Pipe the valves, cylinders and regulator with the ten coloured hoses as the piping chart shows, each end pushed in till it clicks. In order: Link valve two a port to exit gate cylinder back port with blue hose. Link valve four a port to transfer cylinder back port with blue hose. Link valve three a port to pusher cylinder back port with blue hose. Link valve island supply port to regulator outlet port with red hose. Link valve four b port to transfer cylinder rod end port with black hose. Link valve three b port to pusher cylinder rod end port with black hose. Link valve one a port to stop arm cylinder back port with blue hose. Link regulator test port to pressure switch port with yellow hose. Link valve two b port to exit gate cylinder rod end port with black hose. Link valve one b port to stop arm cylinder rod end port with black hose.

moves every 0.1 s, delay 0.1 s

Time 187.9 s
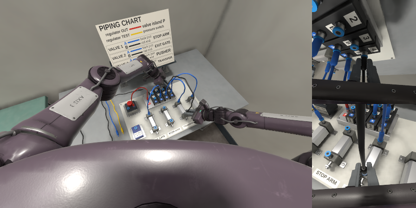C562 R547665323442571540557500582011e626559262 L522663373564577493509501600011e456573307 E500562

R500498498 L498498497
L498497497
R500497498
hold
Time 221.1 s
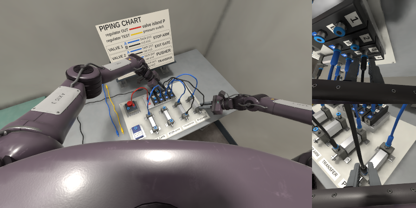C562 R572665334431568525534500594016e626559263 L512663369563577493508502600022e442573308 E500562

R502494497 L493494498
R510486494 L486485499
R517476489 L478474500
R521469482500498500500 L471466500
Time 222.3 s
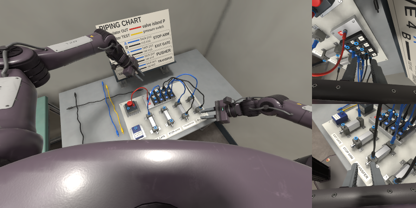C562 R561647310428569511514500599027e631551244 L476637368552586497517493598030e409553304 E500562

R457493468500490500503 L455501489509509513500e482483489
R457493468500490500500 L454501490509509513500e482487488
R456493470500491500500 L455502490509508513505
R455494473500493500500 L456503491509508513500
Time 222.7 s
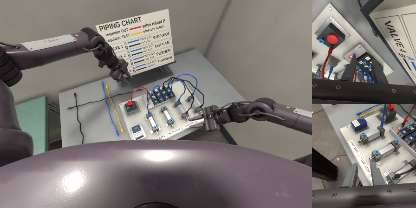C562 R543644296428569499499500600027e631552246 L456638363534594504532485593033e399546298 E500562

R453494477500495500500e495505530 L458504494510508514500
R452493481500497500500 L460505498510508513500
R452493488500499500503 L462507501509508513500
R450494492500502500500 L464509504509508513500
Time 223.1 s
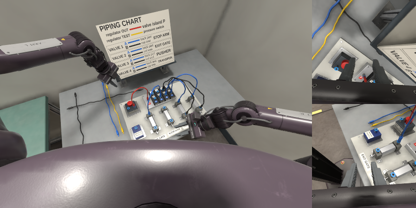C562 R522641286428569494491500600030e629554258 L438640361516598515547479586038e391543292 E500562

R450494497500505500500 L466510506510508513503
R449494501500506500500e472517547 L467512508510508513500e499500496
R449494504501507500503e466517548 L468514511510508514504e500504500
R449495507501509500500e462519544 L470515514510508514500e500512500
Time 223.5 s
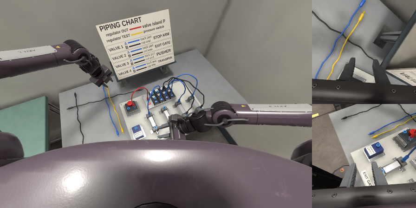C562 R500639284428570497496501600033e619561278 L423645364499596528561479576038e388543288 E500562

R450495507500509500500e458519540 L472517516509508513500e501514501
R450495507500509500500e454518536 L474517519510508513500e504513504
R450494507501509501504e451515532 L476518520510508513500e505515504
R450494507501509501500e448515527 L478518521510508513500e506520505
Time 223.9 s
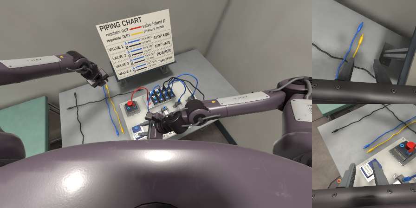C562 R478637287429570506509500600036e601570295 L410652371484589542574483565042e389548288 E500562

R451495507500509500500 L479519523510508513500e508523506
R452495506500509500500 L479519523510508513500
R452495506500509500503 L479519523510508513500e511524506
R453495506500508500500 L480518523510509513500e511528504
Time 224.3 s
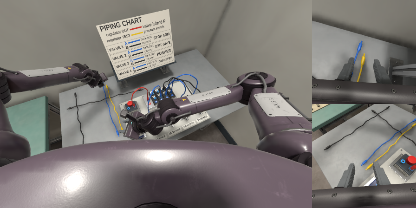C562 R456635291430570516523500597040e577576305 L400662381473578556584490553042e392557290 E500562

R460494505501507500500 L483516518509507511500
R471495503501506500500 L488510513507505508500
R483497502 L495505508505504505500
R494498500500501500500 L500501503
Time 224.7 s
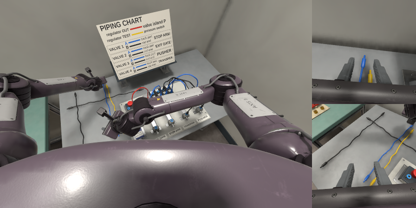C562 R438633293433570524533500594043e558580306 L392669390468566568590499544042e397566292 E500562

L502499500
hold
hold
R501500499
